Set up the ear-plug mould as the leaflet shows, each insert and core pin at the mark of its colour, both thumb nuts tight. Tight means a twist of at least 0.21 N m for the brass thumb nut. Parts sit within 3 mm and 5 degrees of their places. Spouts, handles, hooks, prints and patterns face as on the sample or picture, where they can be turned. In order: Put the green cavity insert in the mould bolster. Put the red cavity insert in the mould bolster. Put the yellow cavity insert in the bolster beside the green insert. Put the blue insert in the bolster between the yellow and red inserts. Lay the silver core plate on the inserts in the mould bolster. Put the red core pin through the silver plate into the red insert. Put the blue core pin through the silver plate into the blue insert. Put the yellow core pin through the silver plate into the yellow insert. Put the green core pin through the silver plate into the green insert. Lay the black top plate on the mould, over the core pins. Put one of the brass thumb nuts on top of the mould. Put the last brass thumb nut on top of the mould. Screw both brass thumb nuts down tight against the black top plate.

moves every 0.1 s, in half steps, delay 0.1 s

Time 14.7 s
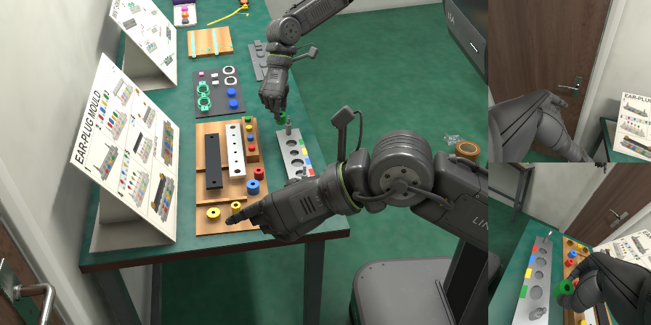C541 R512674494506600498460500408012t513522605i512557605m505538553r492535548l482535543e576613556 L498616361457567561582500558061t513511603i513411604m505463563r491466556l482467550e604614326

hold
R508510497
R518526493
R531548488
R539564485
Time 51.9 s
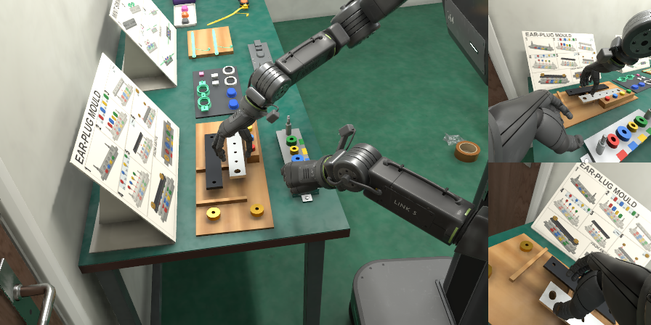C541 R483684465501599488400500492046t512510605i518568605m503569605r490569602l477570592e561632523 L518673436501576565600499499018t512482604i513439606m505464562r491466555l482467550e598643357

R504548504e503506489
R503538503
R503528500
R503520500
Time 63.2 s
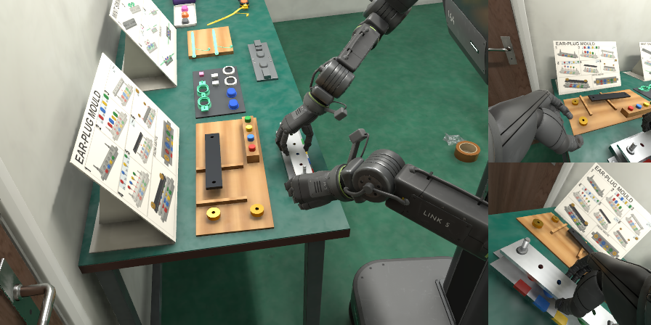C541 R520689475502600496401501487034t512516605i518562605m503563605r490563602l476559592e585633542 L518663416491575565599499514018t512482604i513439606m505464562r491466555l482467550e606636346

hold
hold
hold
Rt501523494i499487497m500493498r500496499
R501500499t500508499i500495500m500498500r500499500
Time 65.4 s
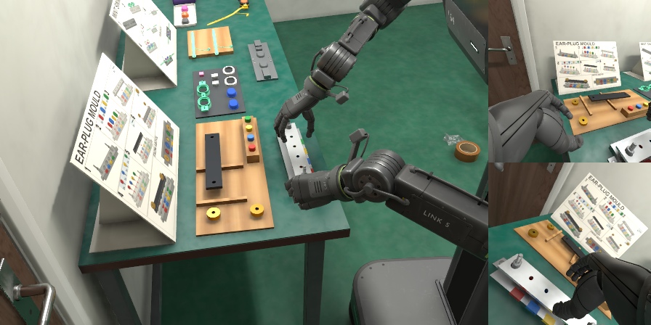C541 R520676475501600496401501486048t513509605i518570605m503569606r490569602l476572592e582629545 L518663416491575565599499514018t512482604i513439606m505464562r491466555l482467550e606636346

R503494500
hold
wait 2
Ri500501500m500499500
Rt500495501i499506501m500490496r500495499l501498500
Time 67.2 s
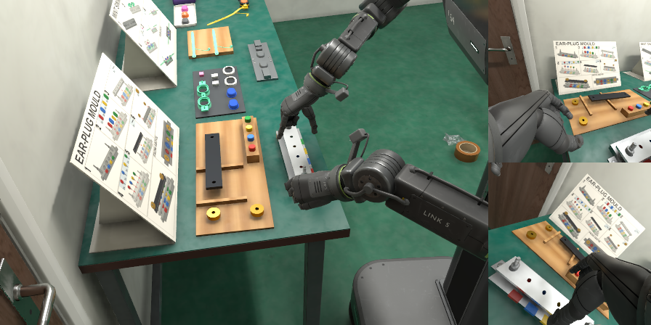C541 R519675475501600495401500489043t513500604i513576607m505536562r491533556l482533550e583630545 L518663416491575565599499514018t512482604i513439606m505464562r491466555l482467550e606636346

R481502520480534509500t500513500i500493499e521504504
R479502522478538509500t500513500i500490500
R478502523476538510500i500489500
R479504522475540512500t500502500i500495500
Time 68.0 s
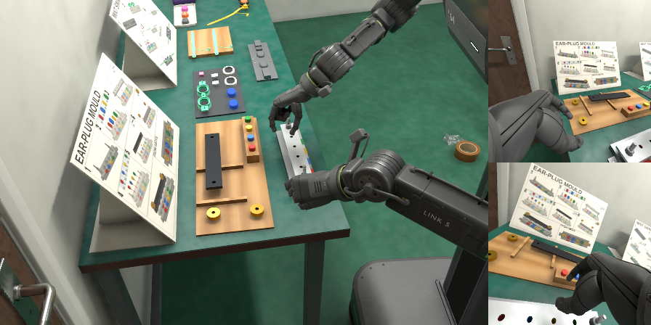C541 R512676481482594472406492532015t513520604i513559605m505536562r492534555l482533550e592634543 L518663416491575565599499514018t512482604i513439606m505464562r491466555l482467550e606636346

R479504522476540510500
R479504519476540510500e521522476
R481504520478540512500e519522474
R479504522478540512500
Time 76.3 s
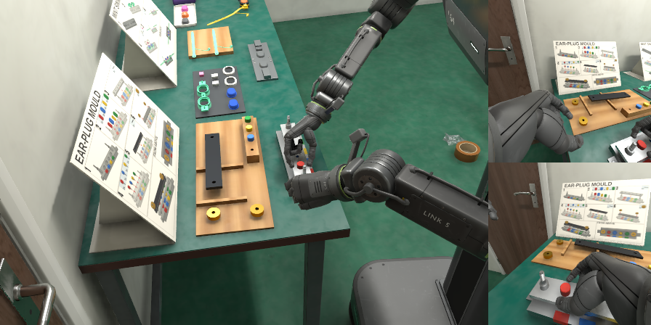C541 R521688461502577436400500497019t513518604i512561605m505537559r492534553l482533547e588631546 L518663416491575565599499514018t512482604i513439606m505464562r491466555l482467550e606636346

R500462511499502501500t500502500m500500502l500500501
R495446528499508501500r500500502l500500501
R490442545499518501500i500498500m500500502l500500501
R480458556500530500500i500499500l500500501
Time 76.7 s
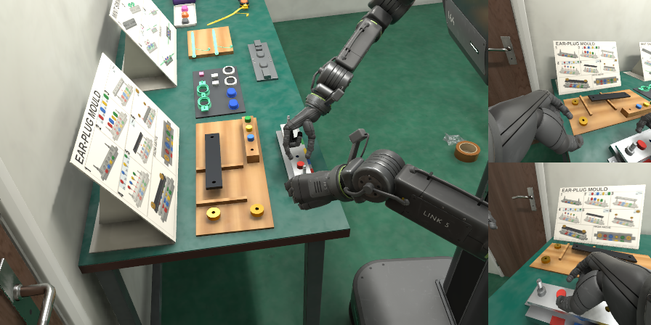C541 R520681465499577436400500502016t513520604i512559605m505537561r492534555l482533548e590628550 L518663416491575565599499514018t512482604i513439606m505464562r491466555l482467550e606636346

R474476558500540500500l500500502
R470490557500544500500m500500501e538514492
R469496559500546500500e536518485
R467500557500548500500e532522481
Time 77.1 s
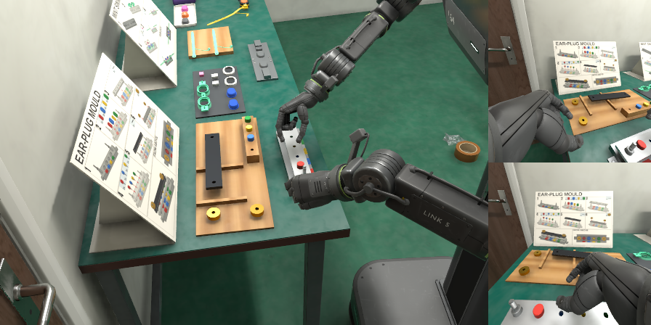C541 R515678475484576437403500525015t513520605i513559605m505537562r492534556l482533550e596629550 L518663416491575565599499514018t512482604i513439606m505464562r491466555l482467550e606636346

R469502559501548501500
R469500556501548501500
R467500557501548501500
R469500556500548500500
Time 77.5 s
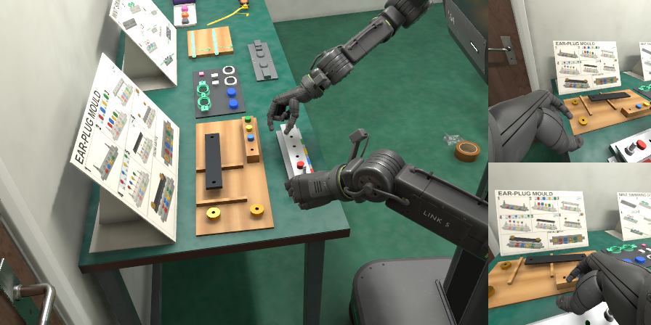C541 R508678485468577444414500550015t513520605i513559605m505537562r492534556l482533550e600633546 L518663416491575565599499514018t512482604i513439606m505464562r491466555l482467550e606636346

R469500556500548500500
R469500556500548500500
R471500553501546501500e499524463
R475500543501538501500
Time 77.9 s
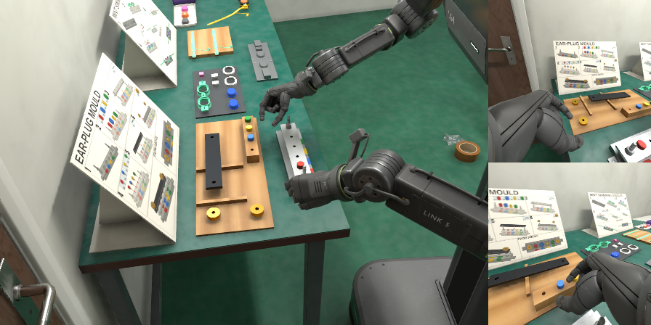C541 R503678495454577455430500572015t513520605i513559605m505537562r492534556l482533550e602637540 L518663416491575565599499514018t512482604i513439606m505464562r491466555l482467550e606636346

R481498531501528501500
R489500520500518500500
hold
R500498503
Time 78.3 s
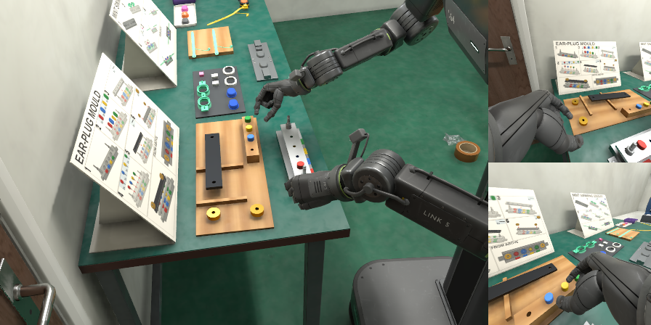C541 R500678500448576461440500580015t513520605i513559605m505537562r492534556l482533550e601639537 L518663416491575565599499514018t512482604i513439606m505464562r491466555l482467550e606636346

hold
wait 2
R490512490
R477528481
R464546471
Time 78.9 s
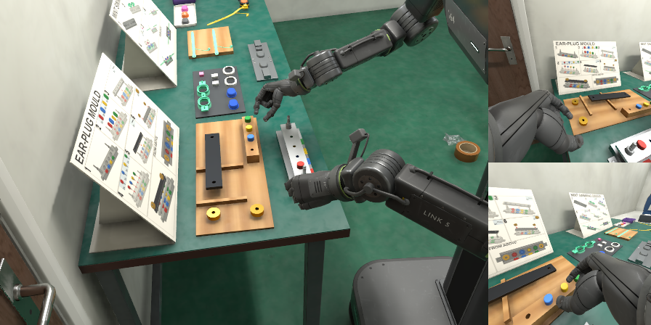C541 R499679499448576462441500581015t513520605i513559605m505537562r492534556l482533550e600640535 L518663416491575565599499514018t512482604i513439606m505464562r491466555l482467550e606636346

R463556467
R470554474
R481544482
R494528492
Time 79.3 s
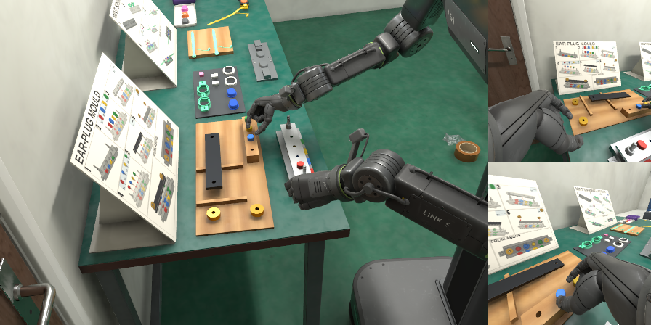C541 R493688494448577462441500581015t513520605i513559605m505537562r492534556l482533550e595644527 L518663416491575565599499514018t512482604i513439606m505464562r491466555l482467550e606636346

hold
hold
hold
hold
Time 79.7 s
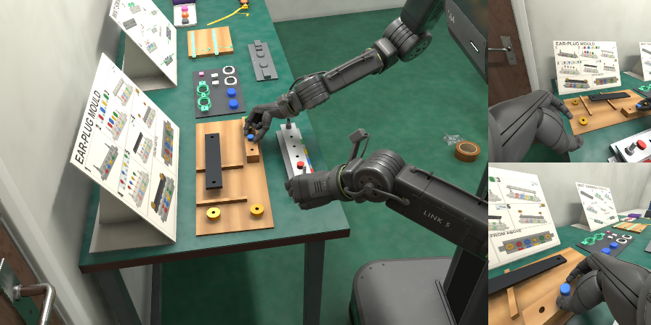C541 R492690494448576462441500581015t513520604i513559605m505537562r492534556l482533550e595644526 L518663416491575565599499514018t512482604i513439606m505464562r491466555l482467550e606636346

R500498500t500505500i500495500
hold
Rt499505500i500495500
Rt500504500i501494500
Rt500504500i501495500
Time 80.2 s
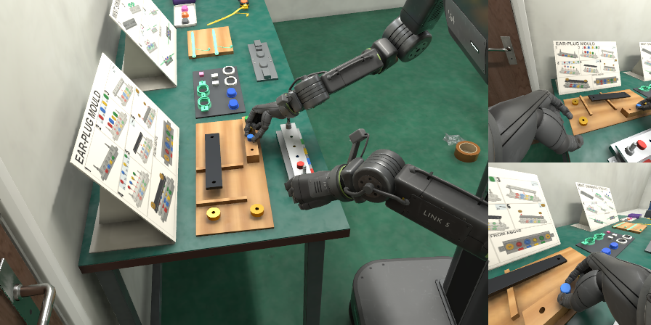C541 R492690494448577462441500581008t513525605i513553606m505537562r492534556l482533550e595644526 L518663416491575565599499514018t512482604i513439606m505464562r491466555l482467550e606636346

Rt500501500i500498500
Rt500506498i500494498m500500499r500500499l501500499
Rt501511496i502489496m500500497r500500497l501500498
Rt501514495i502487495
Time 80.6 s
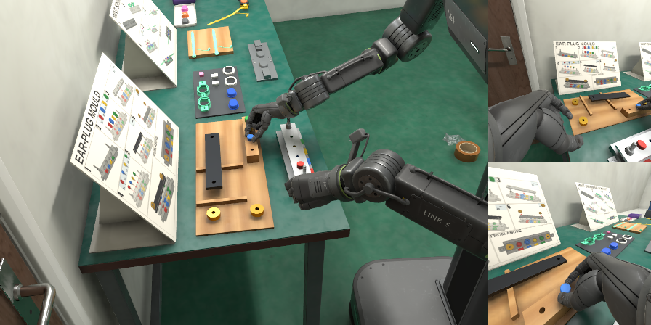C541 R492690494448577462441500581006t513526604i513552605m505537561r492534554l482533549e595644526 L518663416491575565599499514018t512482604i513439606m505464562r491466555l482467550e606636346

Rm500500497l500500498
R503490500t501514496i502487496m500500497r500500498l500500498
R503476500r500500498e496494516
R501458501m500500497r500500498l500500498
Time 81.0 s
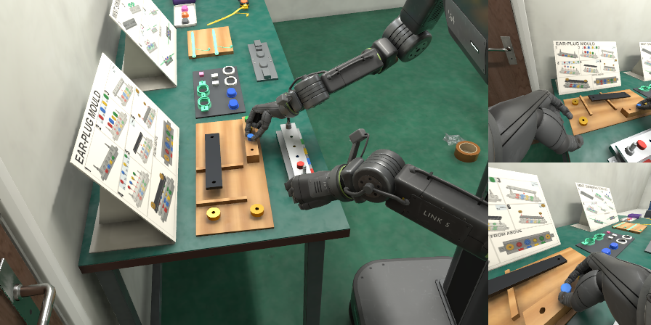C541 R492689494448577462441500581005t513526604i513552606m506537557r492534552l482533547e595644526 L518663416491575565599499514018t512482604i513439606m505464562r491466555l482467550e606636346

R501442501
R510440496500492500500i502486495m500500498r499500498l500501498
R522448485500482500500m500500498r499500498
R535464475500472500500
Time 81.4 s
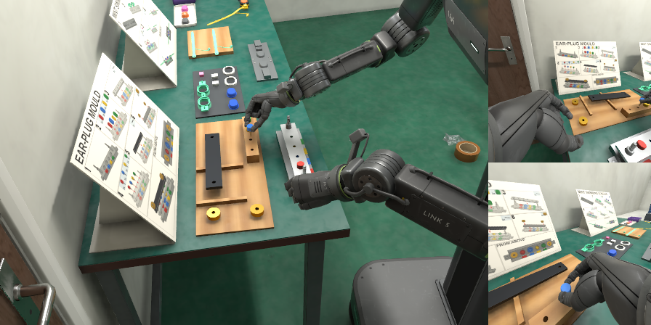C541 R493680493450577460438500578005t513526604i513551606m506537555r492534549l482534545e595642531 L518663416491575565599499514018t512482604i513439606m505464562r491466555l482467550e606636346

R545480465500464500500t502513496m500501498r500501498l500501498
R552492461500458500500
R556498459500454500500
R556498459500454500500e508466552
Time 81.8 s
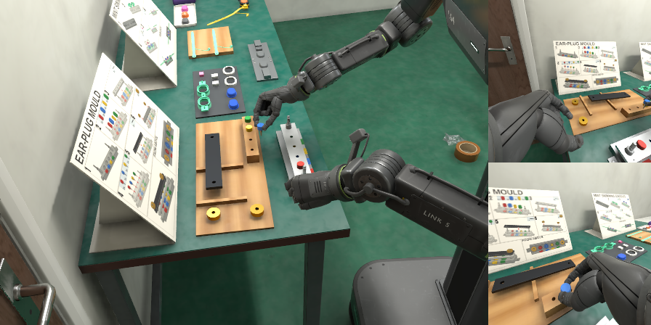C541 R501678486460577450422500562006t513526604i514551606m506538553r492534548l482535543e598638538 L518663416491575565599499514018t512482604i513439606m505464562r491466555l482467550e606636346

R556498459500454500500e502464549
R554498458500454500500i502487495r500501499e497464547
R554500458500454500500e494464541
R554500458500454500500e488466538
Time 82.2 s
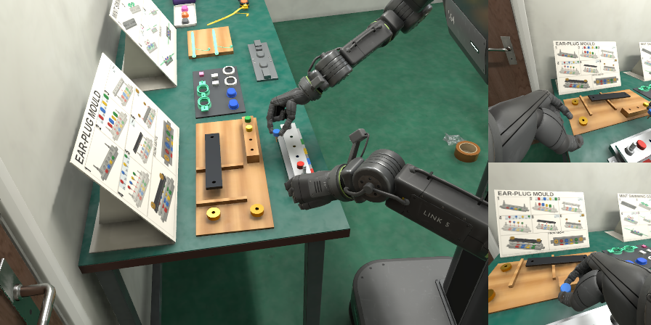C541 R511677479474577442408499540006t513526604i514551605m506538553r492535547l482535543e598632546 L518663416491575565599499514018t512482604i513439606m505464562r491466555l482467550e606636346

R554498458499454499500
R547506465499462499500
R535518475499472499500
R520524485500484500500
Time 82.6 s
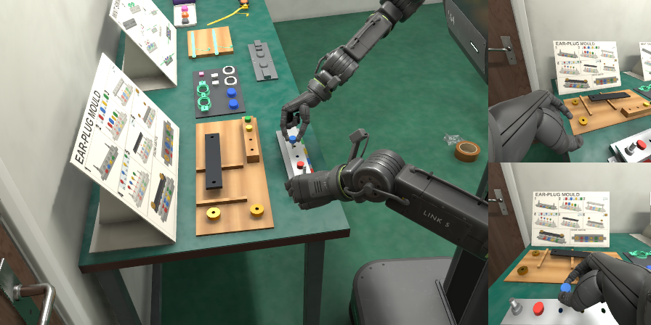C541 R519679472488577437402500518006t513526604i514551605m506538553r492535547l482535543e596628550 L518663416491575565599499514018t512482604i513439606m505464562r491466555l482467550e606636346

hold
hold
R503502500
hold
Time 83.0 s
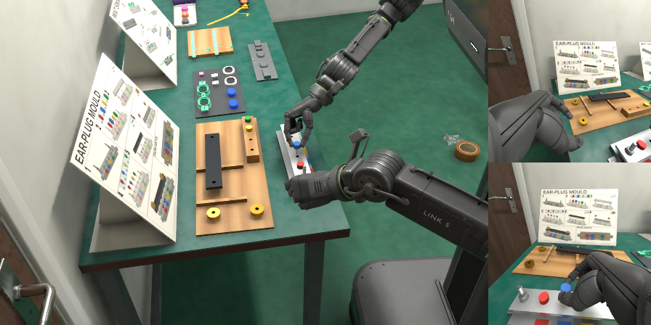C541 R520681472491577437401500515006t513526604i514551605m506538553r492535547l482535543e596628550 L518663416491575565599499514018t512482604i513439606m505464562r491466555l482467550e606636346

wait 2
R504506499
R506516497497500500500
R506524497
R504530499
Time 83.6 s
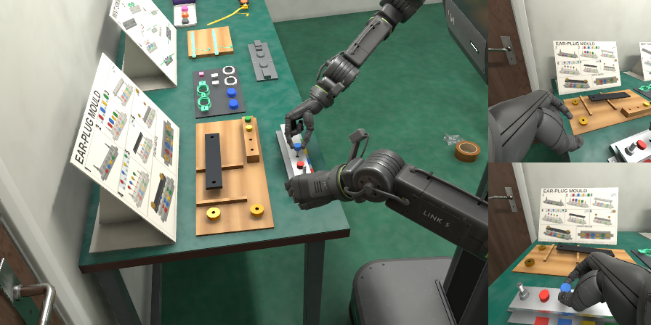C541 R521683471491576436401500515006t513526604i514551605m506538553r492535547l482535543e597630549 L518663416491575565599499514018t512482604i513439606m505464562r491466555l482467550e606636346

R501528501
R500524500
R500516500
R503508500
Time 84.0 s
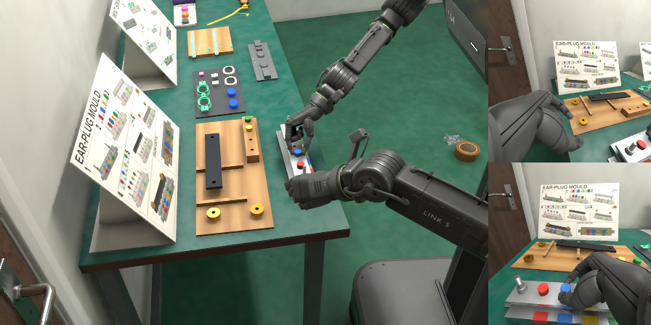C541 R520688471491576436401500515006t513526604i514551605m506538553r492535547l482535543e597631547 L518663416491575565599499514018t512482604i513439606m505464562r491466555l482467550e606636346

hold
hold
hold
Rt501507498i500493498
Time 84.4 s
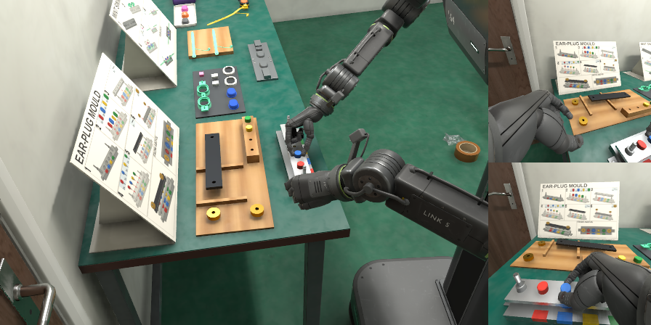C541 R521688471491576436401500515006t513526604i514551605m506538553r492535547l482535543e598631547 L518663416491575565599499514018t512482604i513439606m505464562r491466555l482467550e606636346

Rt500499500i500499500
Ri500501500
Rt500499500i501501500
Rt500498500i500502500
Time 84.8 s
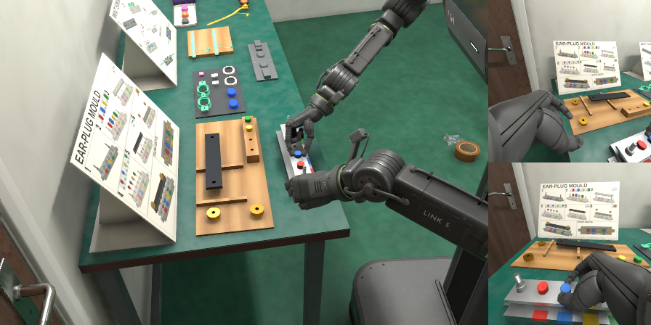C541 R521688471491576436401500515009t513524604i514553606m506538553r492535547l482535543e598631547 L518663416491575565599499514018t512482604i513439606m505464562r491466555l482467550e606636346

Rt500497500i500503500
Rt500496500i499505500m500499503r500500502l500499503
Rm500498506r500499503
Rm500498506r500499506l500499505
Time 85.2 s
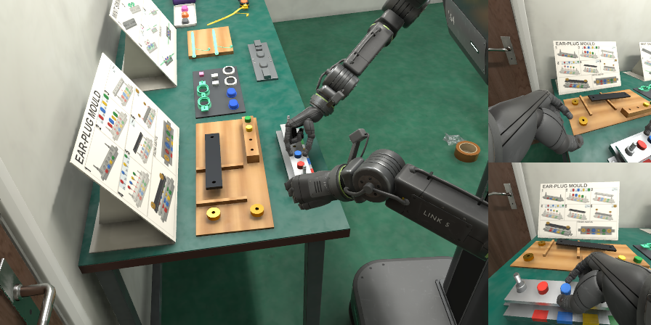C541 R521688471491576436401500515014t513521604i513558606m506537556r492535549l482534545e598631547 L518663416491575565599499514018t512482604i513439606m505464562r491466555l482467550e606636346

Rm500500505
R501490501m500501504
R503472506m500500502r500500502l500500501
R499454518500504500500m500500502r500500502
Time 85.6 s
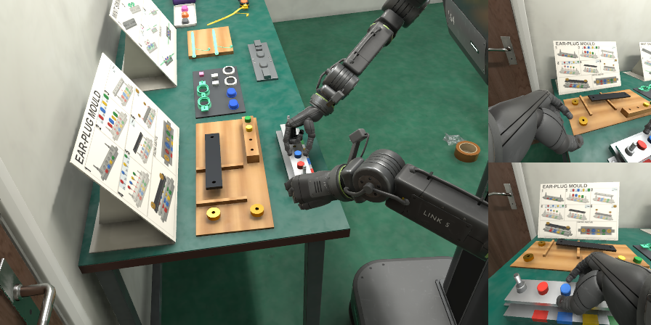C541 R521686471491576436401500515015t513520604i513559606m506537561r492534553l481534548e598631548 L518663416491575565599499514018t512482604i513439606m505464562r491466555l482467550e606636346

R492442540500512500500l501500501
R484448557500522500500l501499502e512470531
R474468567500532500500r500500501l500500501
R467486569500540500500l500499501
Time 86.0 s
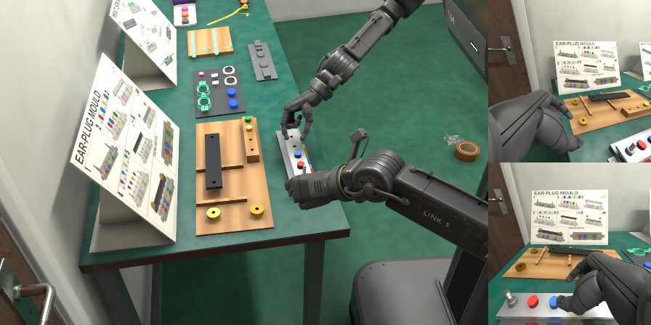C541 R518678480484576437403500525015t513520604i513559606m506536562r492534555l482533550e599626553 L518663416491575565599499514018t512482604i513439606m505464562r491466555l482467550e606636346

R463496567500544500500
R460498567501546501500
R459500569501546501500
R460500567500546500500
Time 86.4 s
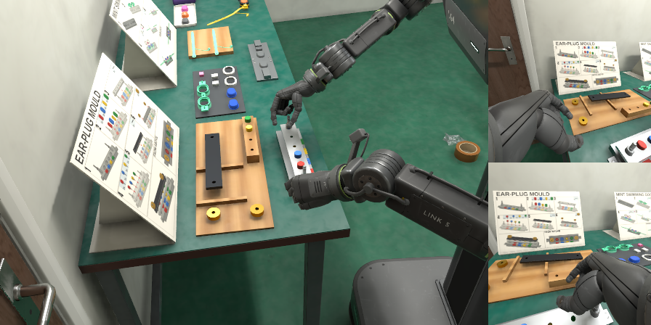C541 R511678491469576443413500549015t513520604i513559606m506536562r492534556l482532550e603629550 L518663416491575565599499514018t512482604i513439606m505464562r491466555l482467550e606636346

R460500570500546500500e504522476
R460500567500546500500e500522475
R462500566501546501500e494524472
R466500559501540501500e492524470
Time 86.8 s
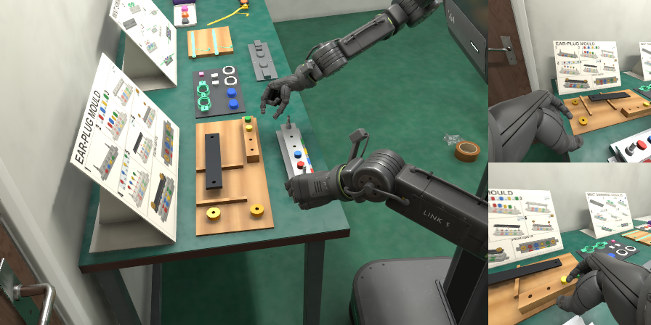C541 R503678503455576453429501570015t513520604i513559606m506536562r492534556l482532550e604633546 L518663416491575565599499514018t512482604i513439606m505464562r491466555l482467550e606636346

R473500546501532501500e491520475
R482500530500522500500
hold
hold
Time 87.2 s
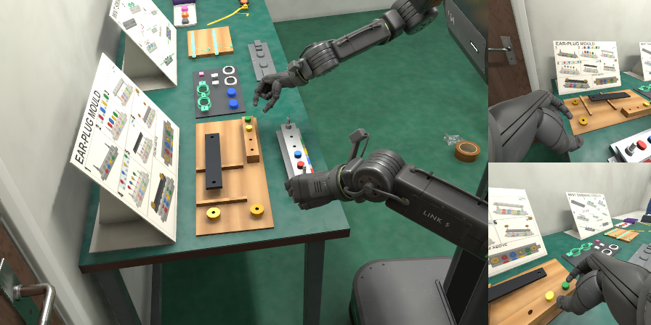C541 R499678510449576461440501580015t513520604i513559606m506536562r492534556l482532550e603635543 L518663416491575565599499514018t512482604i513439606m505464562r491466555l482467550e606636346

hold
hold
R490512490t500498500i500501500
R477528481
R464544471503500500500
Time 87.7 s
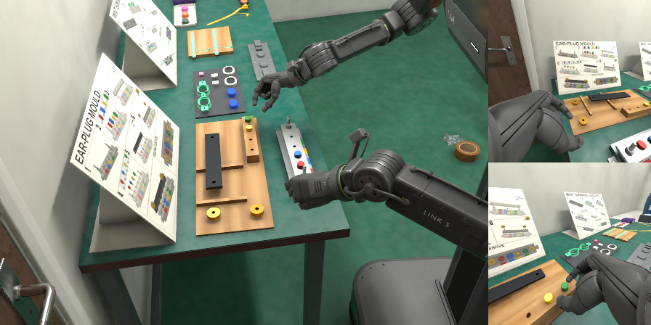C541 R498679509448576461440500580016t513519604i513559606m506536562r492534556l482532550e601637541 L518663416491575565599499514018t512482604i513439606m505464562r491466555l482467550e606636346

R461554468
R468552475
R480542483
R493526493
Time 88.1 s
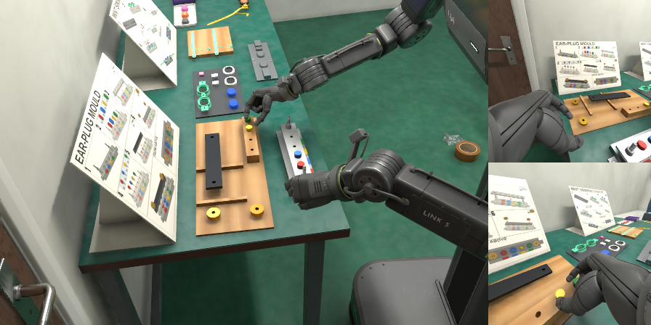C541 R492688505448577462440500580017t513518604i513560606m506536562r492534556l482532550e596641533 L518663416491575565599499514018t512482604i513439606m505464562r491466555l482467550e606636346

R500512497
hold
hold
hold
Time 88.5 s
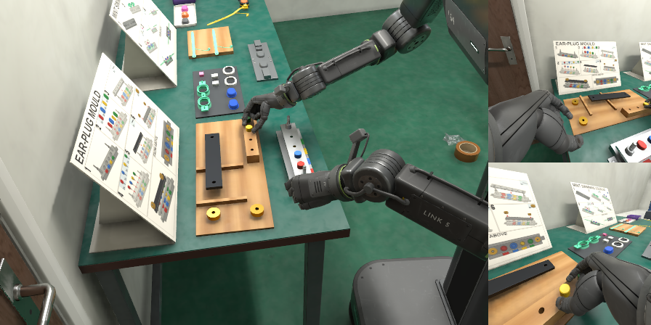C541 R491690504448577462440500580017t513518604i513560606m506536562r492534556l482532550e596642532 L518663416491575565599499514018t512482604i513439606m505464562r491466555l482467550e606636346

Rt500505500i500494500
hold
Rt500505500i500493500
Rt500504500i500493500
Rt500504500i501493500
